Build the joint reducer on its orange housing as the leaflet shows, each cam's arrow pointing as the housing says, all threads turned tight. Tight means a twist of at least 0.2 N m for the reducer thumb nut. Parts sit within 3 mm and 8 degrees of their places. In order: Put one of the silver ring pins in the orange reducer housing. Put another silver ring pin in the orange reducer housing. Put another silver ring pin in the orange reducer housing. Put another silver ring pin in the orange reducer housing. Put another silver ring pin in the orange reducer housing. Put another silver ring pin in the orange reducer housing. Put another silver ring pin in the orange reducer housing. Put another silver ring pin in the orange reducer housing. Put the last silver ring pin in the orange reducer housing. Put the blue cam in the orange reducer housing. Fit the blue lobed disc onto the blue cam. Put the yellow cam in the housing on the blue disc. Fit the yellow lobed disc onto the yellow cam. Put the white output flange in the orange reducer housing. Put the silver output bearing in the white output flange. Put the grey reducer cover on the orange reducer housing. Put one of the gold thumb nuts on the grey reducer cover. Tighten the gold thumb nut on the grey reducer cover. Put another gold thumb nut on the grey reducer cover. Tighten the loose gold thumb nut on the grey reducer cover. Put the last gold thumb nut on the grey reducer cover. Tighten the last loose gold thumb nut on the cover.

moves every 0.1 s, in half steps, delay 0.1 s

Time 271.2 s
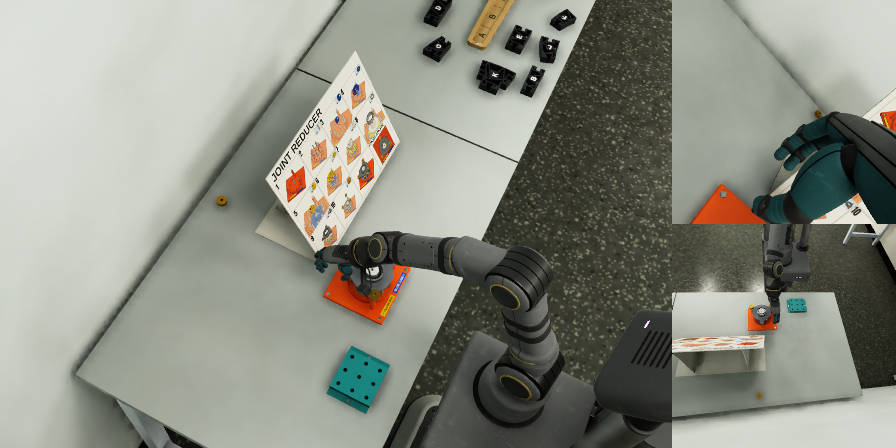C559 R515869435500600500412500547037t512514604i518565605m503564606e587774384

hold
hold
hold
B501500500
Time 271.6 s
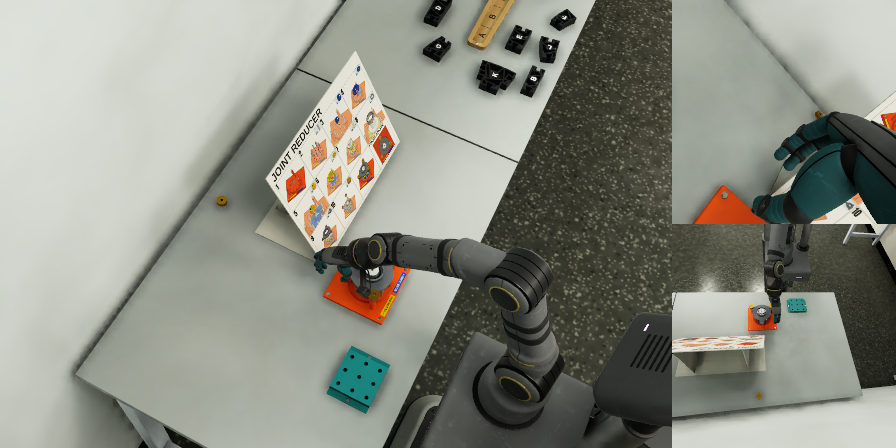C559 R515869434500600500412500547037t512514604i518565605m503564606e587774384

B508500500
B521501499
B537502499
B550503498
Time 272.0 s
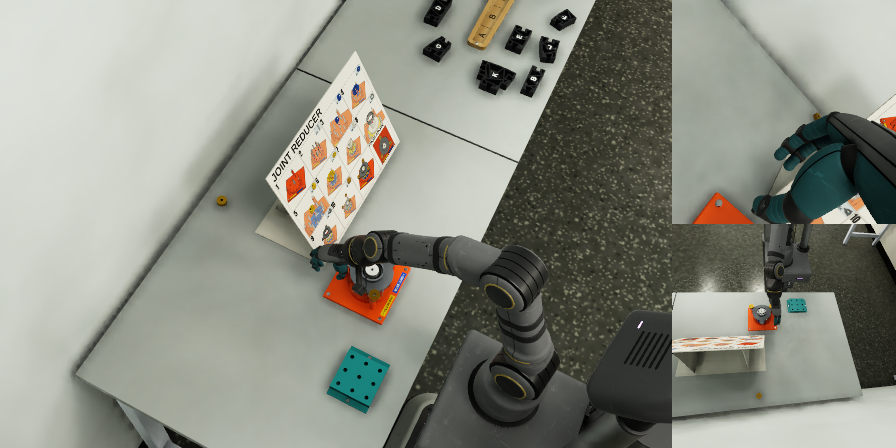C559 R511868436499600500412499547037t512514604i518565605m503564606e584774386

B559504498
B562504498
B561504498
B555503498
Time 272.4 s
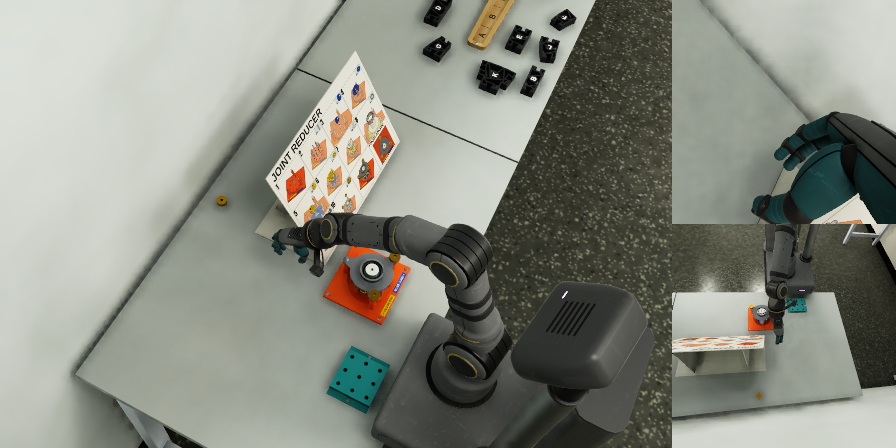C559 R489869446500600500412500548037t512514604i518565605m503564606e564774395

B545503499
B531502499
B515501500
hold
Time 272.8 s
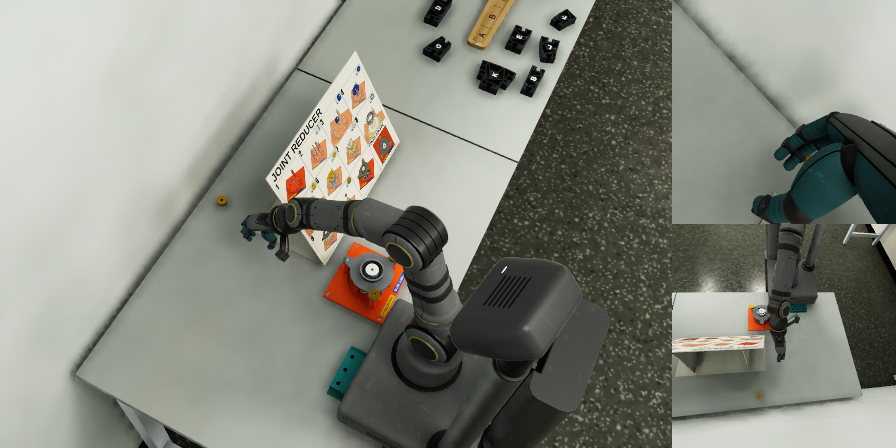C559 R475869454500600500412500548037t512514604i518565605m503564606e547774403

hold
hold
hold
hold
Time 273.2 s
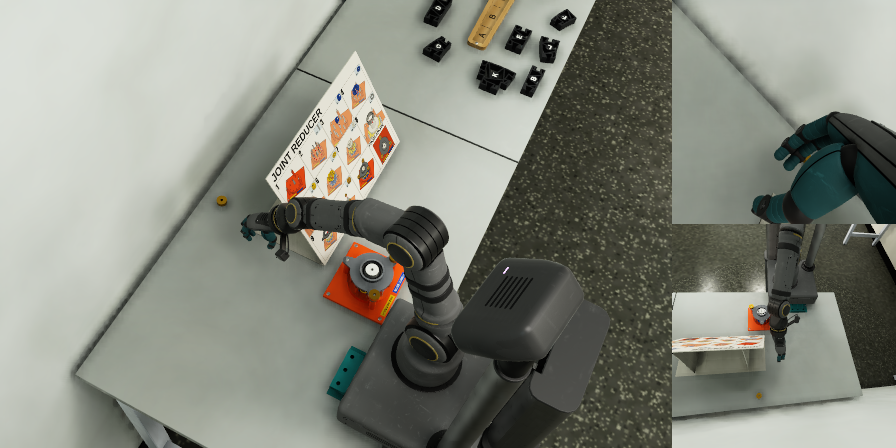C559 R475869454500600500412500548037t512514604i518565605m503564606e546774403

hold
R482506509500508500500
R463512521500518500500
R431524537500534500500
R407534551500548500500
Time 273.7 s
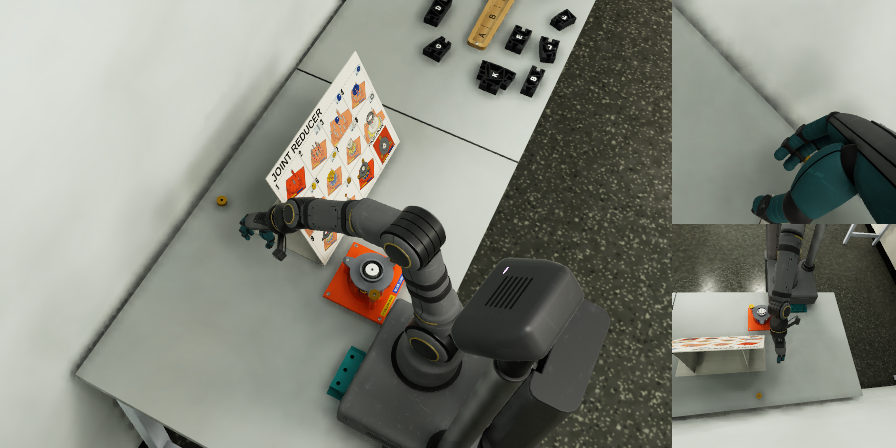C559 R473870455500600500414500551037t512514604i518565605m503564606e544775404

R395542576500562500500
R397546597502570499500
R416546621504572500500
R438544639504572500500
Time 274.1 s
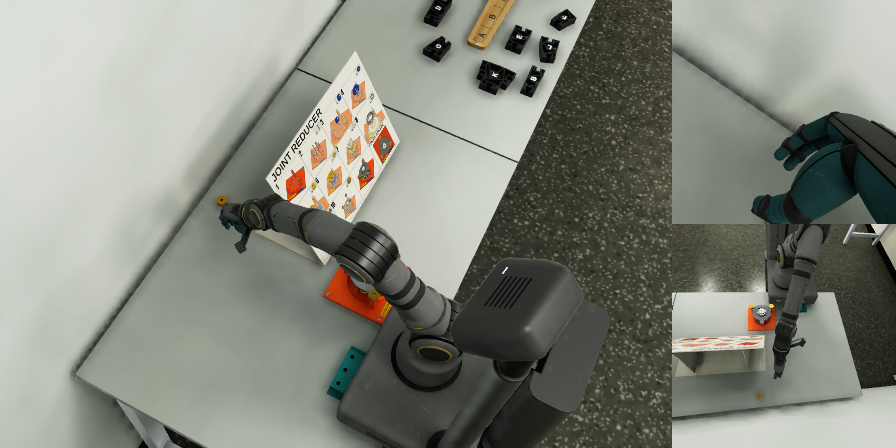C559 R458876465501600498432502574037t512514604i518565605m503564606e523786401

R459542641505568502500
R471540633503562501500
R482534606503548501500
R487528576501536502500
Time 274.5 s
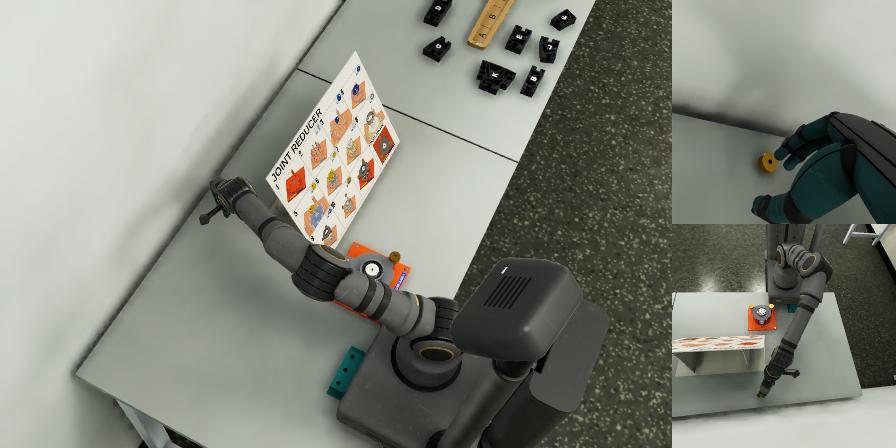C559 R450881484500600499460501592037t512514604i518565605m503564606e506809404

R494518546501522502500
hold
hold
hold
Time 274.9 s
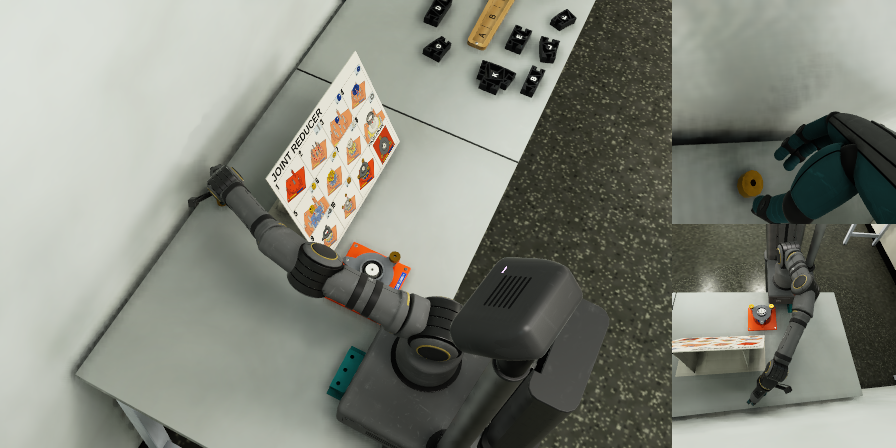C559 R448886496500600500479500598037t512514604i518565605m503564606e505821412

hold
hold
R498514501
R496526502
R496540502500498500500
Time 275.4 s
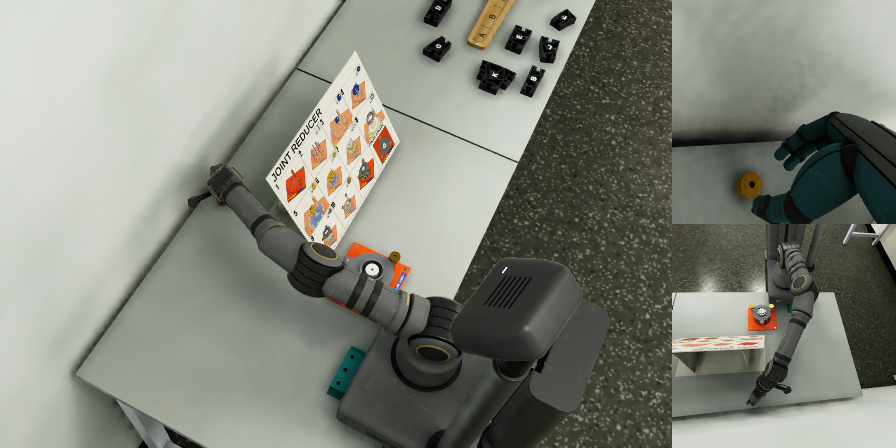C559 R448886496500600500479500598037t512514604i518565605m503564606e505822412

R496544502
R499544503
R499536503
R501524502
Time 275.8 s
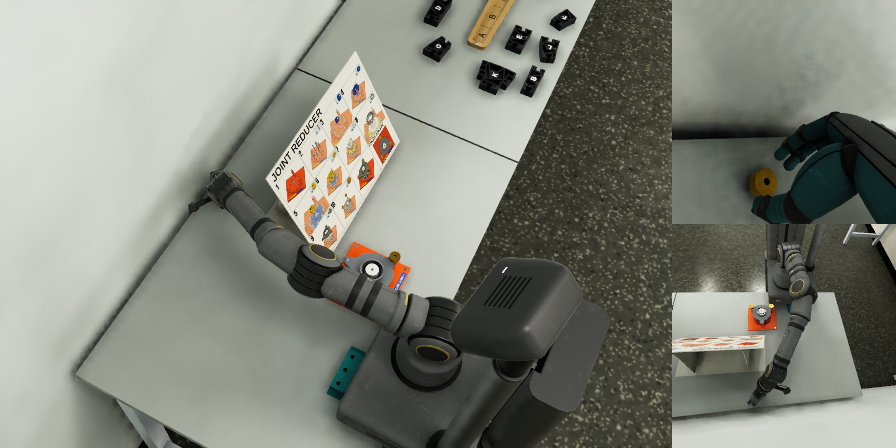C559 R447892496500600500479500598037t512514604i518565605m503564606e505826413

hold
hold
hold
hold
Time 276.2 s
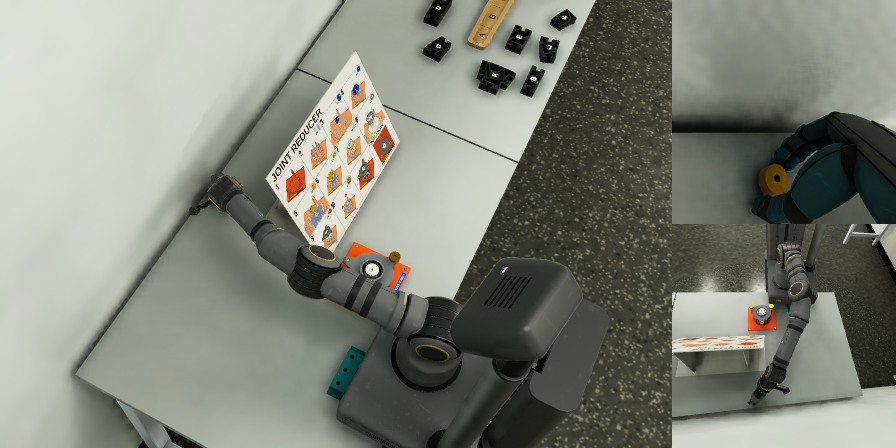C559 R447895497500600500479500598037t512514604i518565605m503564606e505827414

Rt500506500i500495500m500494500
hold
Ri500494500m500494500
Rt500505500i500494500m500494500
Rt500504500i500494500m500494500
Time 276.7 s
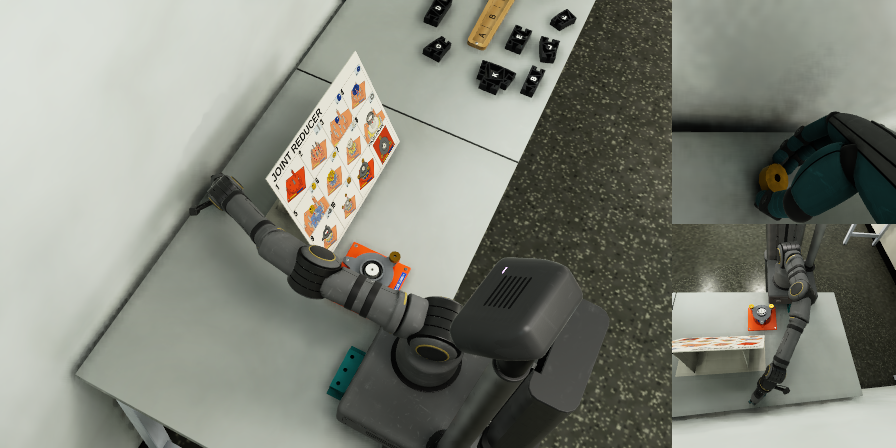C559 R447896496500600500479500598027t512520604i518560606m503559606e505827414

Rt500504500i500494500m500494500
Rt500499500m500499499
Rt501504499i500497499m500498499
Rt501508498i500496499
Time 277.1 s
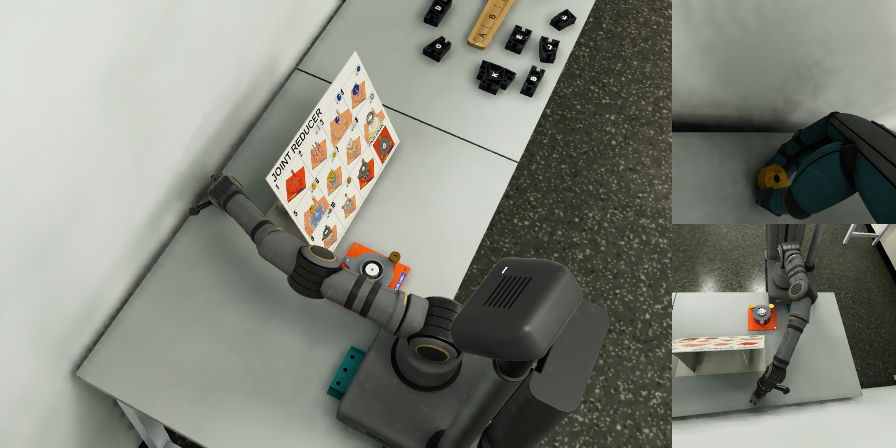C559 R447896496500600500479500598020t512521605i518555606m503554606e505827414

Rt501509498i500497499
Rt500506499m500498499
hold
R500492500
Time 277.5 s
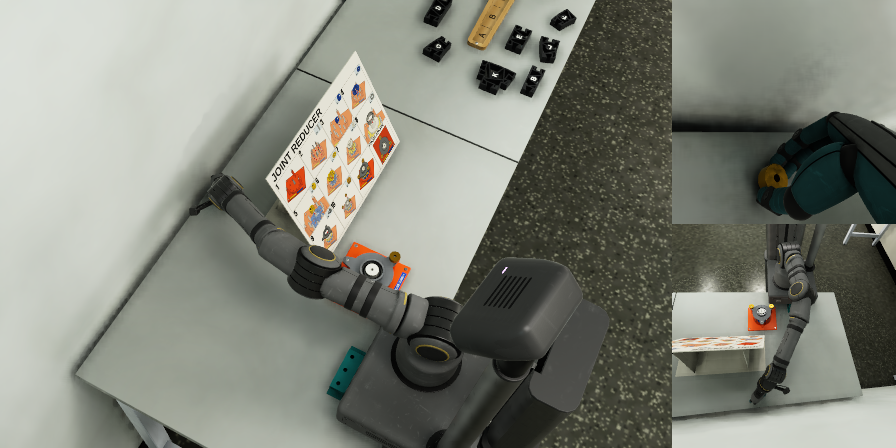C559 R447896496500600500479500598019t513522604i518555606m503554606e505827414

R500478500
R500454500
R501432502
R502410495500496500500
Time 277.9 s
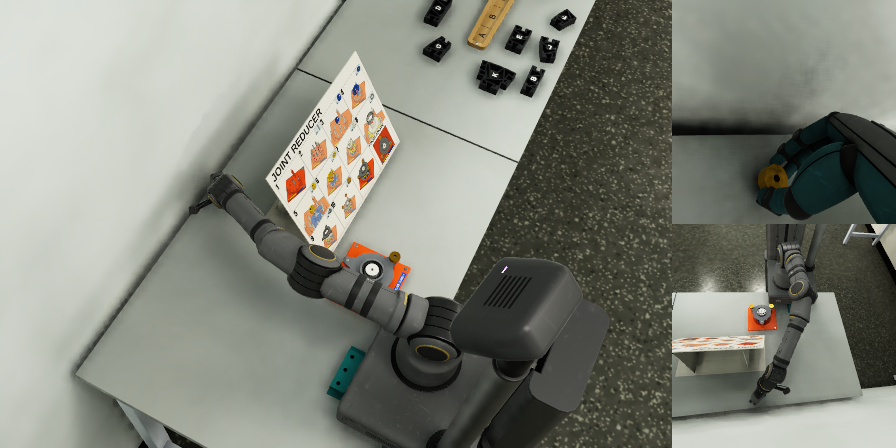C559 R447893496500600500479500598019t512522605i518555606m503554605e505826413

R505396479500486500500
R511404450500466500500
R519432410500438500500
R531466375499416498500t501507499i499496499
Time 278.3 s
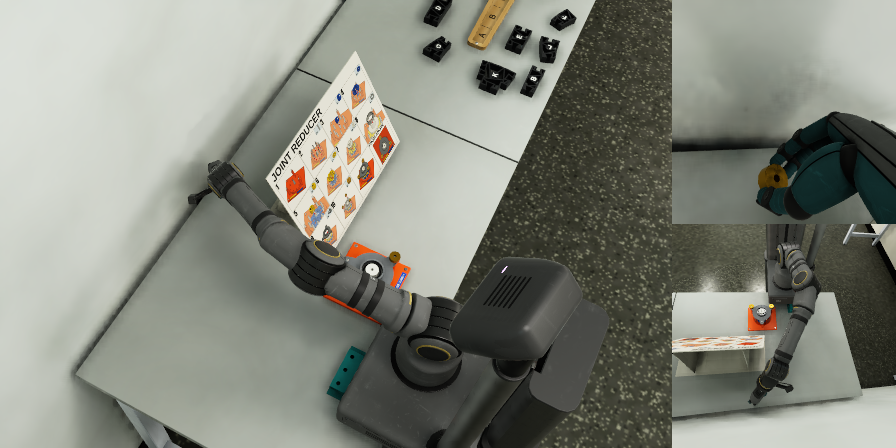C559 R448879494500600500473500596019t512522605i518555606m503554605e506815410

R540488357499400498500
R552498355499394498500t501508498i499495498
R568498365500392500500e646390554
R588492382500392500500e653416564
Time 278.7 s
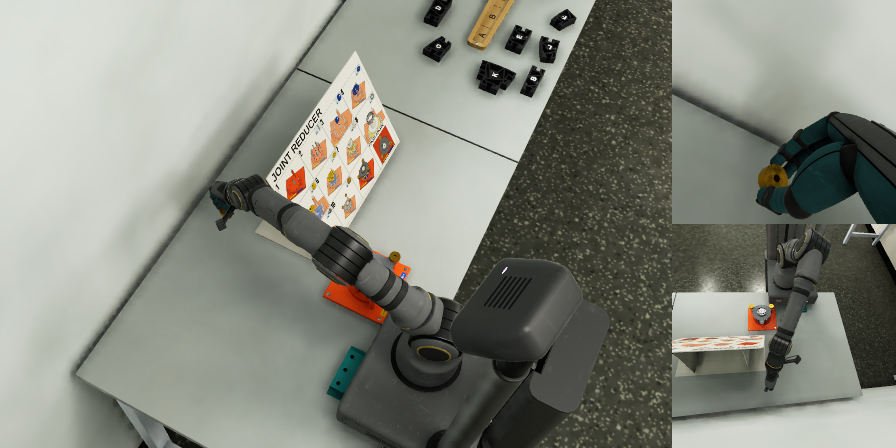C559 R453875474500600500432500573019t513522605i517555606m503554605e519791406

R608488398501390502500i500495499m501497500e648438558
R622488414501390502500
R632492420499390503500
R637496424496392502500
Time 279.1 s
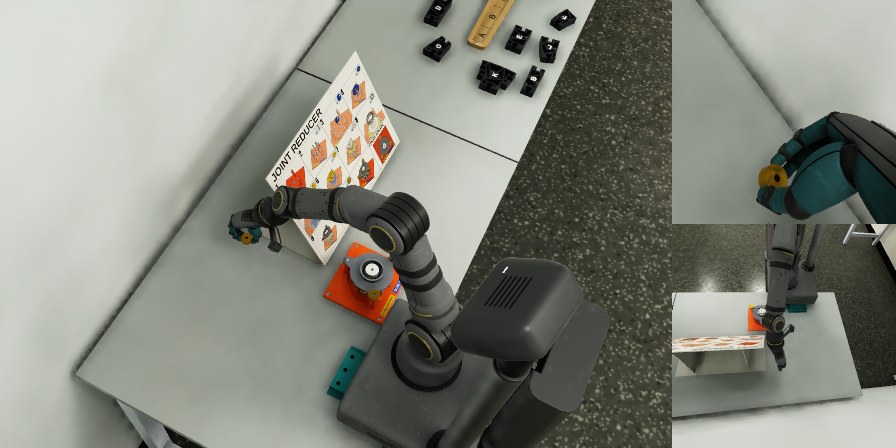C559 R466875459501600500405501530019t513523604i517555605m503554606e542779414

R639498425496392502500
R639498430496394500500
R640498436496394500500
R639498456496394497500
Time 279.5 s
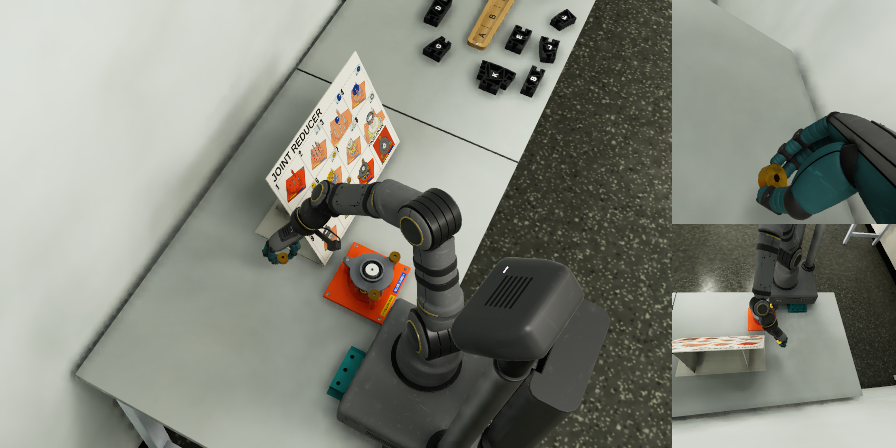C559 R490874445500600502406500466019t513523604i518555605m504554606e554775413

R636500485496392497500
R626500519496396497500
R612500549496404497500
R591502561496420497500
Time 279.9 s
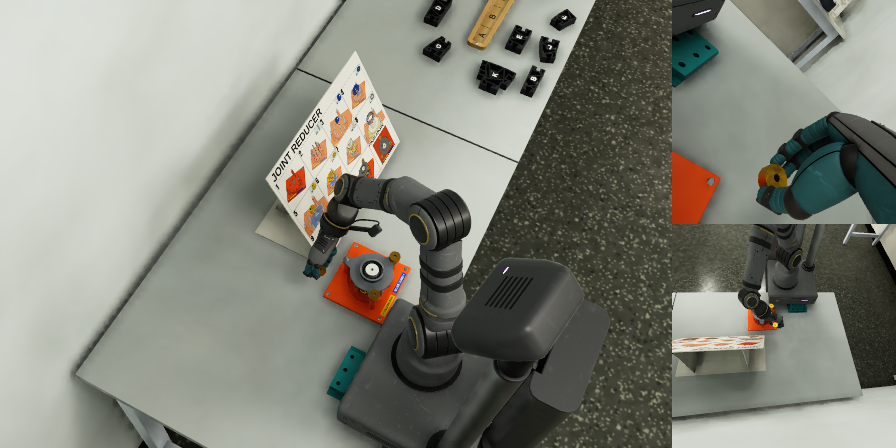C559 R511874440499600501440501420019t513523604i518555605m504554606e557775414

R567506558498440496500
R544508543498462496500
R524506526499480498500
hold
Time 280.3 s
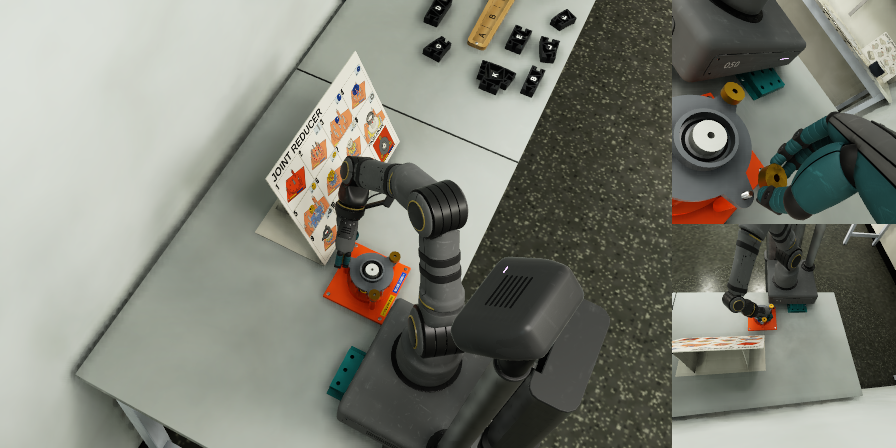C559 R523875448499600500474500403019t513523604i518555605m504554606e557779421

hold
hold
hold
R500504504500500504500
R499508507499500512500
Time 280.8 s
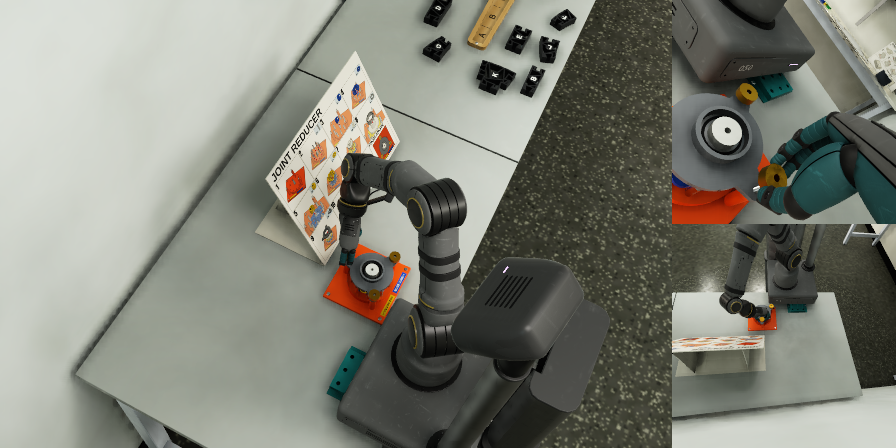C559 R525875449500600500478500403019t513523604i518555605m504554606e557779422

R499510507
R498510505
R498510501
R498512501
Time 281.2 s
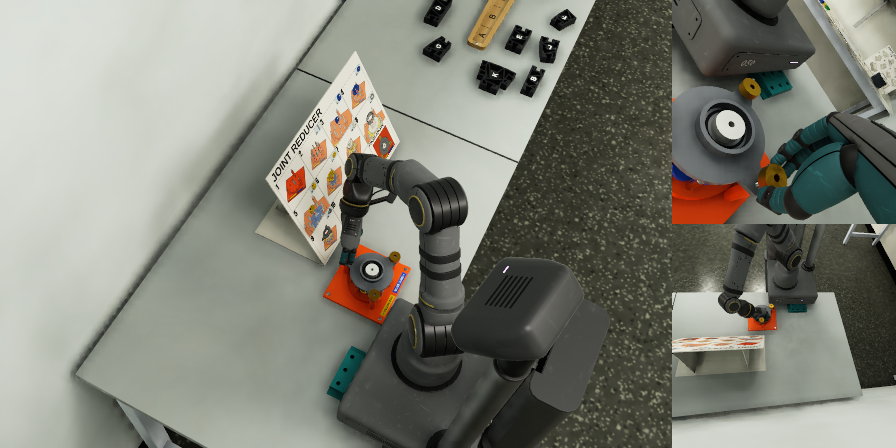C559 R525877450495600500478498403019t513523604i518555605m504554606e558780424

R498512501
R500512500
hold
hold
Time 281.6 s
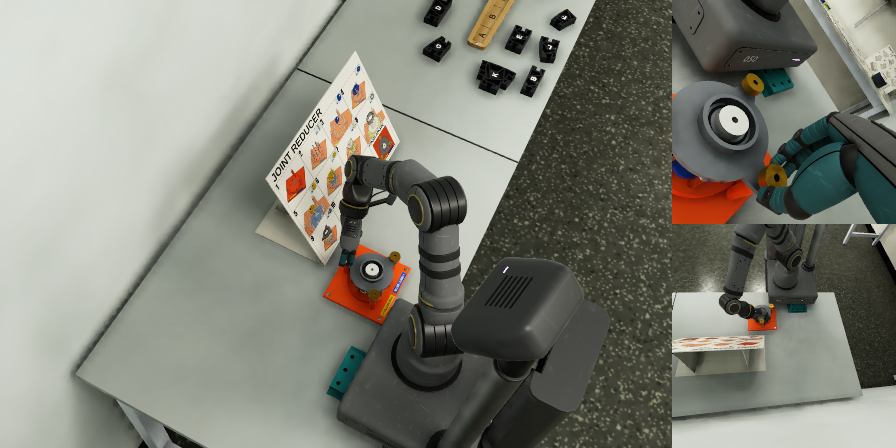C559 R524878450495600499478498403019t513523604i518555606m504554606e557781425

Rt499507499m500496498
hold
hold
R498500501499548494500
R498500501499596489500
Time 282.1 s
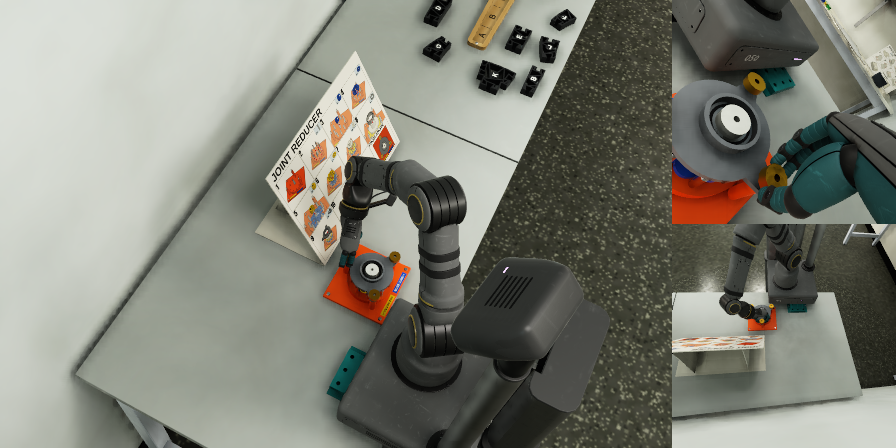C559 R524879450495600500477498403019t512523605i518555606m504554606e557781425

R497500499497638490500
R498500501497646495500
R499500503496612497500t502507498
R501500502497566499500
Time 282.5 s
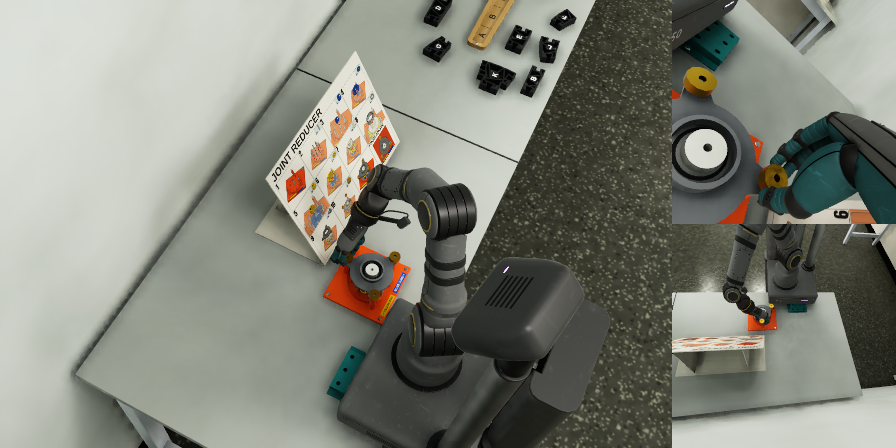C559 R524879450500600500421500438019t511523605i518554605m504554606e561777419

hold
R501500502500508500500
hold
hold
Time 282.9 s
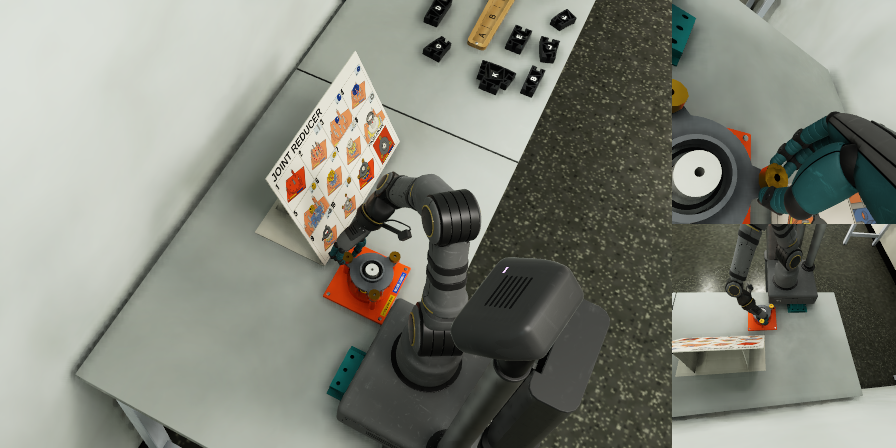C559 R524879450500600500411500455019t512523604i518555606m504554606e562775414

Rt501503499i500497499m500498499
Rt499500500i500499500m500499500
Rt500499500i500501500m500501500
Rt500498500i500502500m500502500
Rt500498500i500502500m500502500
Rt500497500i500503500m500503500
Rt501495500i500506500m500507500
hold
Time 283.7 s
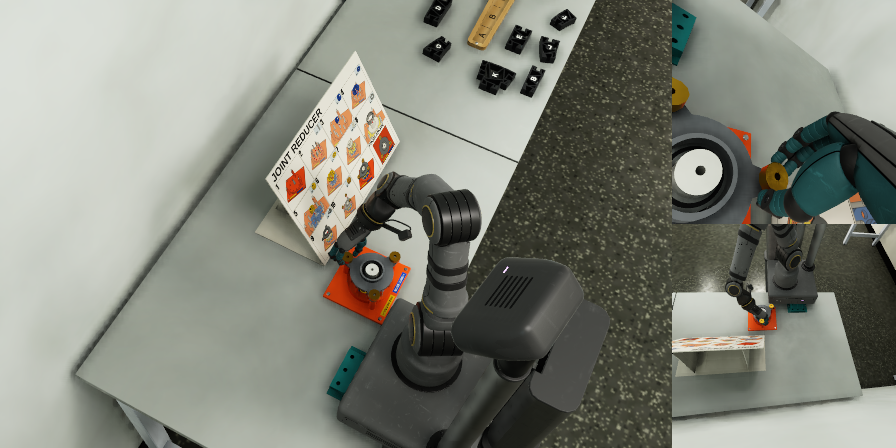C559 R524879450500600500411500455025t511520604i518558606m504557606e562775414

Rm500504499
Ri500501499
hold
hold
R495500498
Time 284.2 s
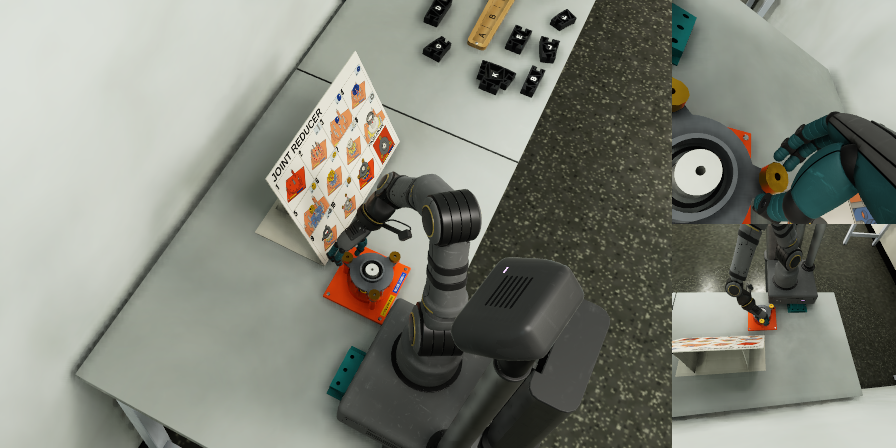C559 R524879450500600500411500455034t512516604i518563605m503563605e562775414

R489502496
R487502487500498500500
R489502474500494500500
R489502465500492500500
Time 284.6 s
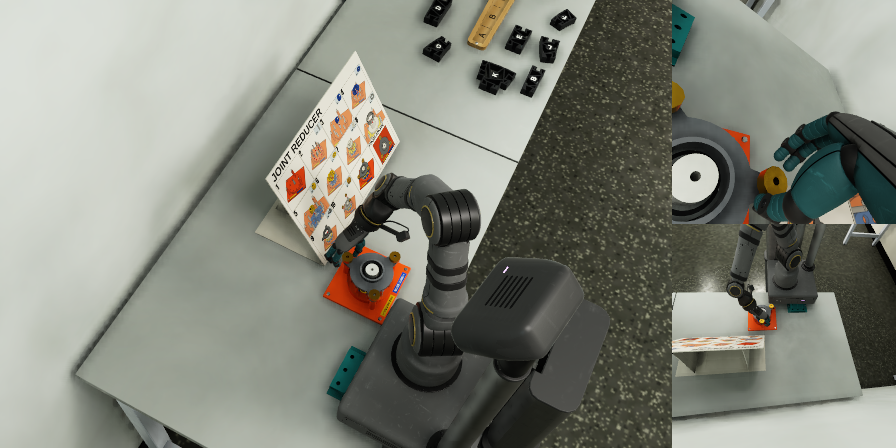C559 R523879449500600500411500454034t512516604i518563605m503563605e562775414

R484500463500488500500
R474500471500488500500t500503500
R465500484500488500500t500504500
R462500499500488500500t499506499
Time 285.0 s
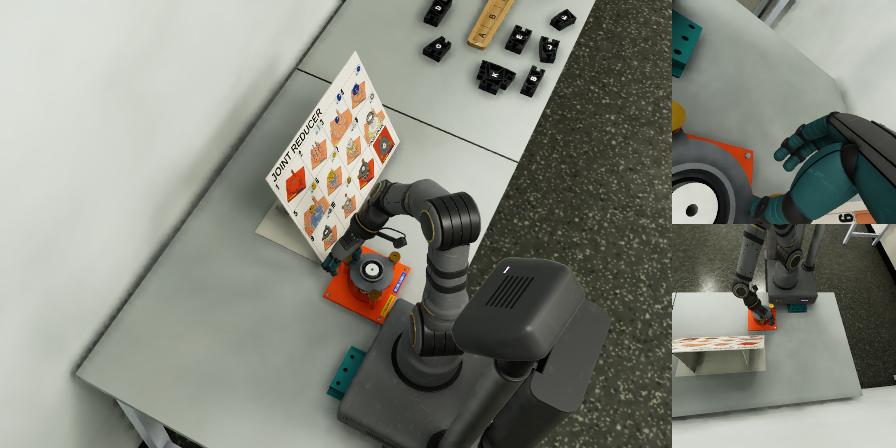C559 R521880444500600500414500449039t514512605i518563605m503563605e561774412

R463500516500488500500t498507499
R473500531500488500500t495506499
R489502539500486500500
R507502541500486500500t492499500
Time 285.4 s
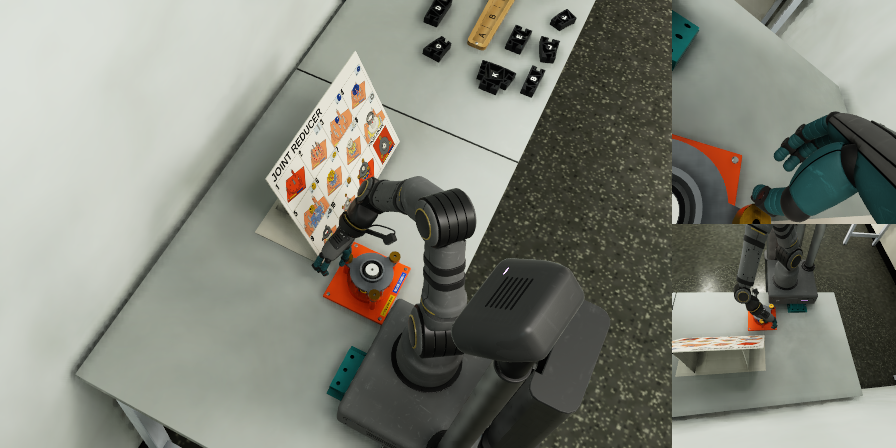C559 R516879444500600500417500445030t518520604i518563605m503563605e559775415

R524502535500486500500t494495501
R536502522500488500500t496492501
R541500506501488502500t499491502
R541500488500488500500t501491501
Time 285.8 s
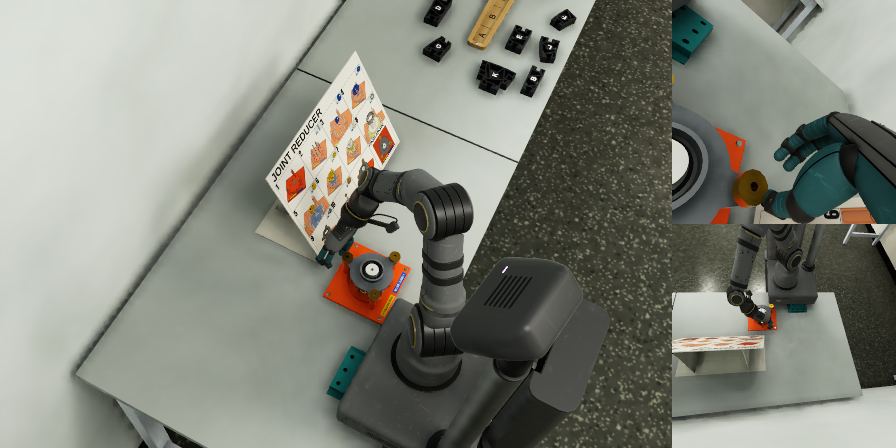C559 R518880449500600500421500439028t509522603i518563605m503563605e559777419

R533500472500488500500t504493501
R519500461500488500500t506495501
R500500460500488500500t507499501
R483500466500488500500t505501500
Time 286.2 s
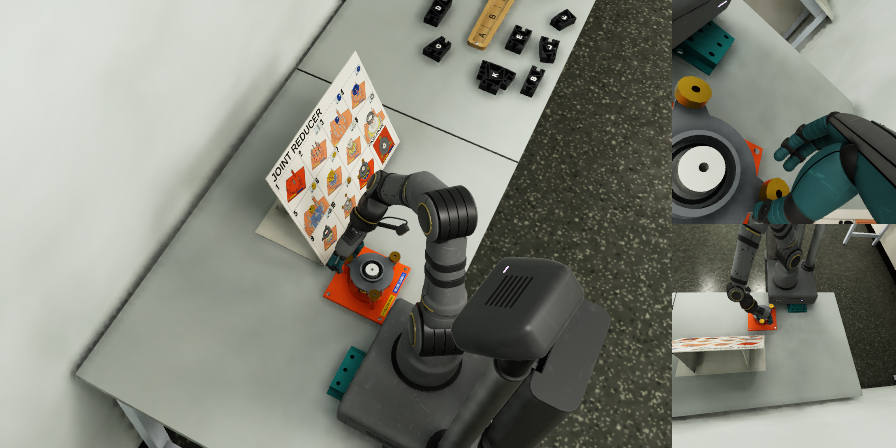C559 R523880446500600500426500433040t511511605i518563605m503563605e561776417

R470500477500488500500t503503500
R464500491500488500500t501505499
R463500507500488500500t498506499
R469500522500488500500t496506499
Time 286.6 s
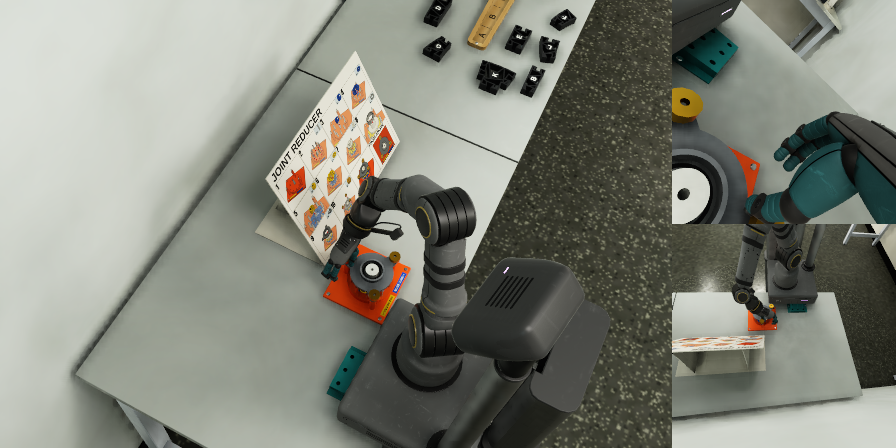C559 R520880442500600500430500428038t519512605i518563605m503563605e559775415

R480500537500488500500t493504500
R495502543500488500500t491500500
R514502542500488500500t490496501
R530502532500488500500t492491501
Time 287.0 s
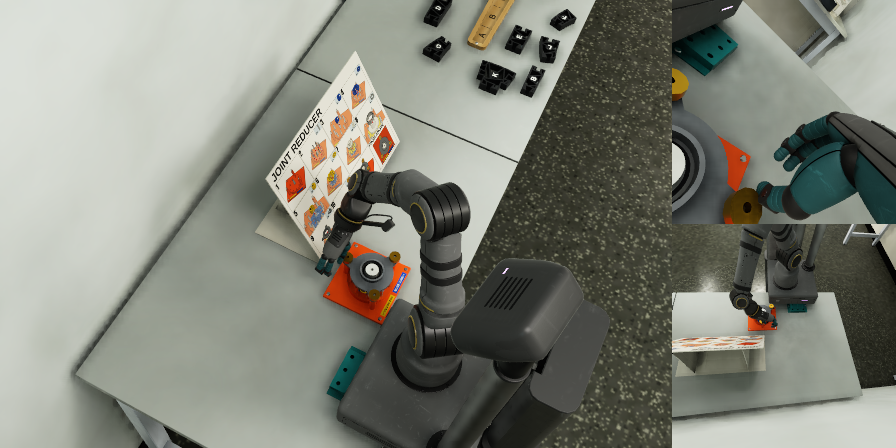C559 R516880446500600500435500424026t514525603i518563605m503563605e558777419

R542502517500488500500t496489501
R544502498500486500500t500490501
R537500481500488500500t502493501
R524500468500488500500t504497501
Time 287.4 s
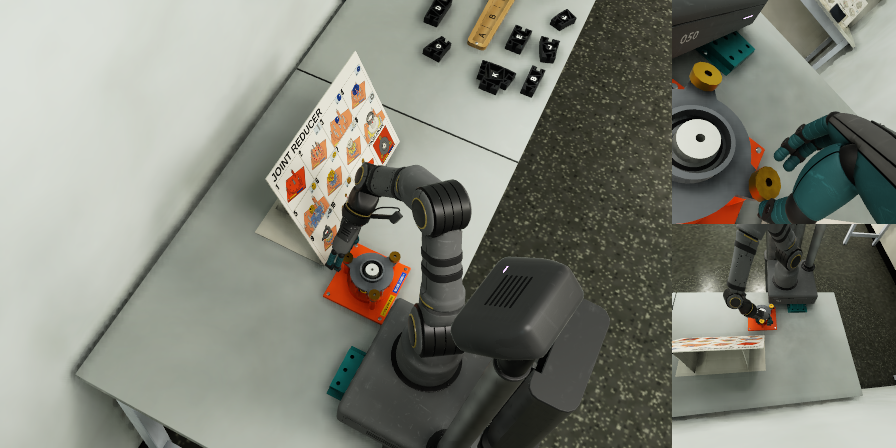C559 R522880448500600500440500420037t507514604i518563605m503563605e559778421

R509500460500488500500t504499500
R492500462500488500500t504502500
R476500470500488500500t503503500
R466500481499488498500t502506500
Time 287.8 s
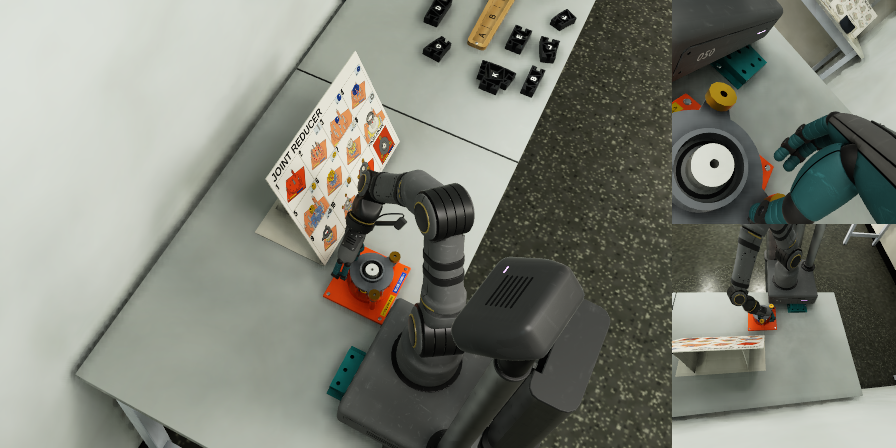C559 R524880443499600500445500416042t513508605i518563605m503563605e559777418

R461500497499488498500t500508500
R462500514500486500500t497509499
R471500531500486500500t493509499
R485502541501486502500t491503500
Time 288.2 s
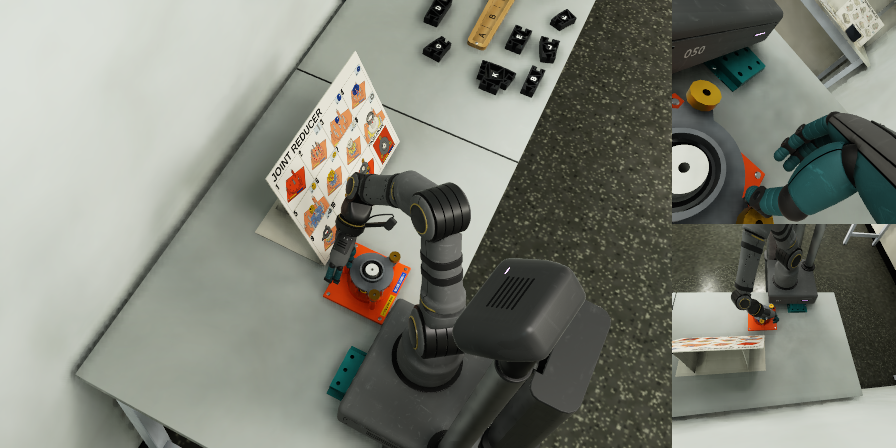C559 R519880441500600500451500413031t522519604i518563605m503563605e557777419

R503502546500486500500t489497501
R522502538500488500500t490492501
R536502527500488500500t494489501
R542502508500488500500t498488501
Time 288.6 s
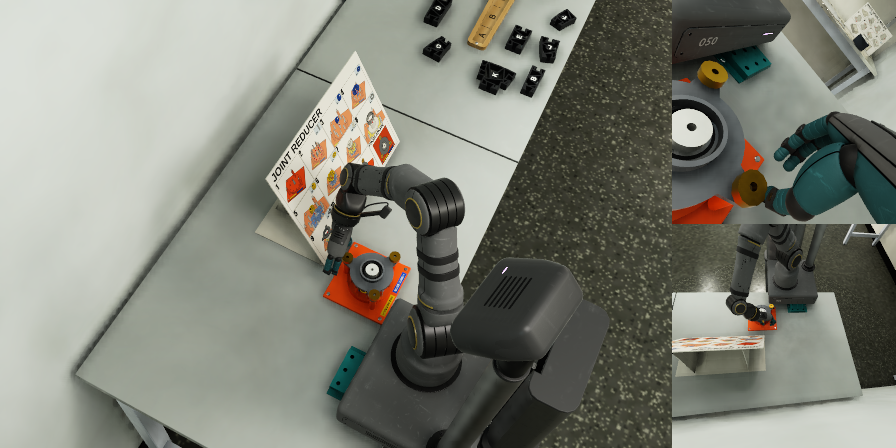C559 R519880447500600500457500410025t509525603i518563605m503563605e556780423

R542500490500488500500t502490501
R532500475500488500500t505493501
R520500463500488500500t507497501
R501500462500488500500t506501501
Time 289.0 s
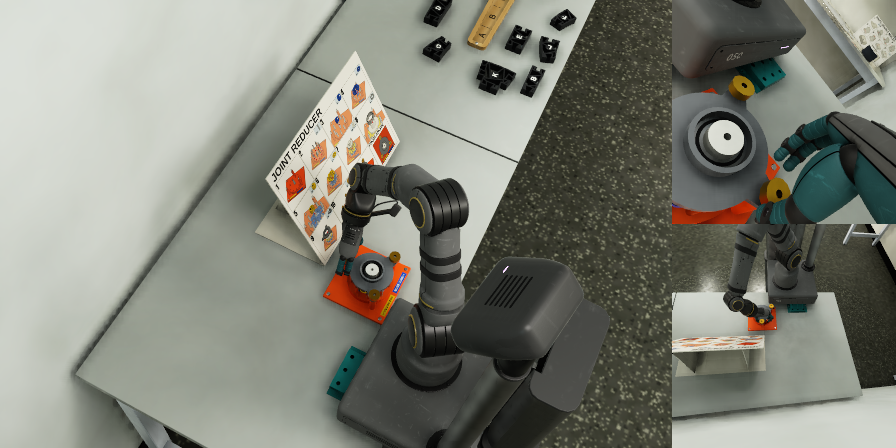C559 R525880446500600500463500407040t508510604i518563605m503563605e558779422

R484500463500488500500t505504500
R471500474498488501500t503506500
R462500488498488501500t500509500
R460500505500488500500t497509500
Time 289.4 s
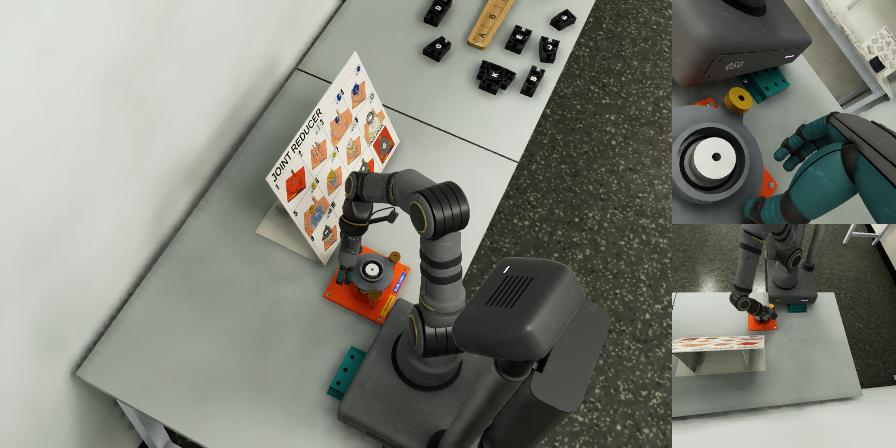C559 R524880441500600500469500405041t519510605i518563605m503563605e557778420

R461500524500486500500t493508499
R475502539500486500500
R493502548500486500500t490498500
R515502546500488500500t492494501
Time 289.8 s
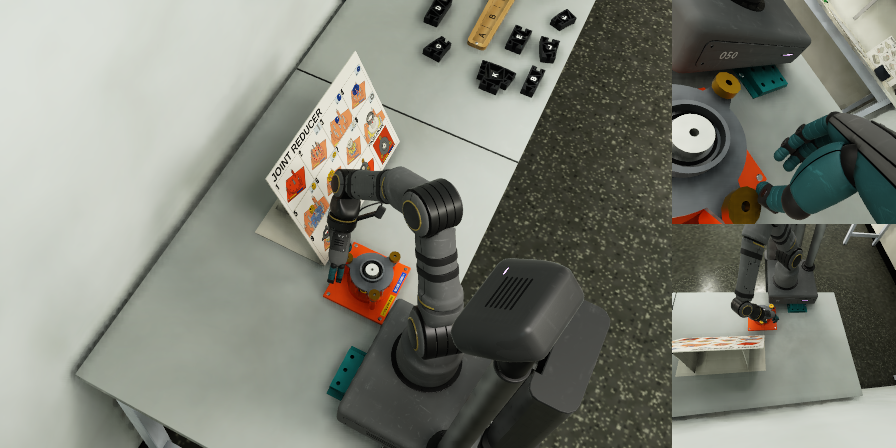C559 R519880443500600500476500403025t515525603i518563605m503563605e555780422

R531502536500488500500t495491501
R537500524t499490501
R526500512500494500500t501493501
Rt503496501
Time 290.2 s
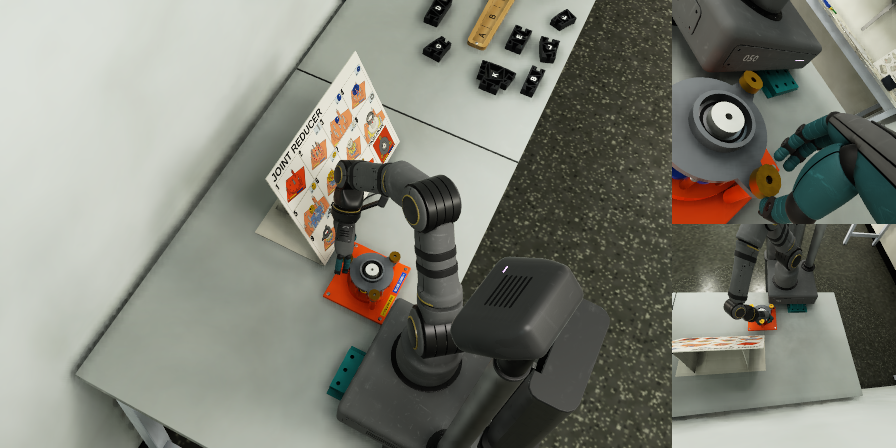C559 R523880448500600500482500402035t508516604i518563605m503563605e555782425

Rt504500500
Rt504502500
hold
R502500499t501502500
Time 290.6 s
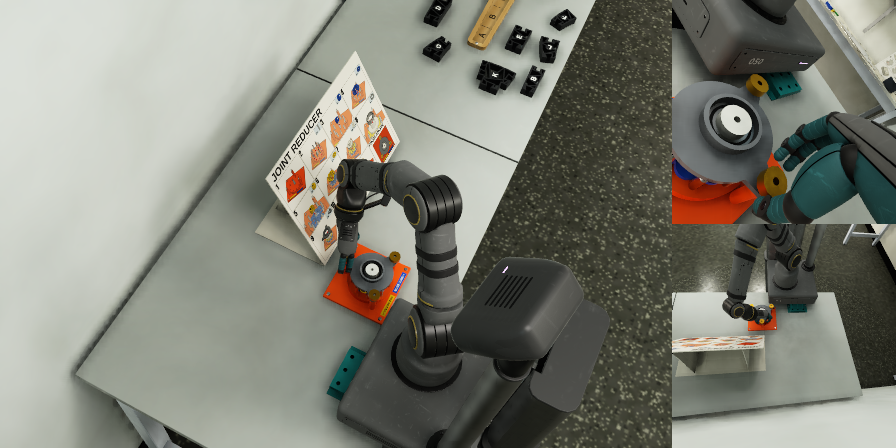C559 R524880449500600500483500402035t512515605i518563605m503563605e556782425

R511500490
R519500479
R520500468
R511500461
R496498457
